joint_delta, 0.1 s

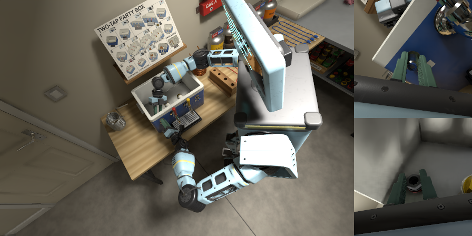R joints 85 20 -79 63 108 -60 -113, 581 -16 160, 1 67 -74, -58 -60 -55, 26. L joints 72 37 -99 100 -67 -33 -112, 529 29 162, 72 -70 0, -32 -32 -89, 20. Torso joints 495. Base. Camera 199 438 1079, 24 -42 -87, -96 -21 -16

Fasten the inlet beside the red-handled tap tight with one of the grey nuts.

R500499499500499499499474 L552491435501530461251480
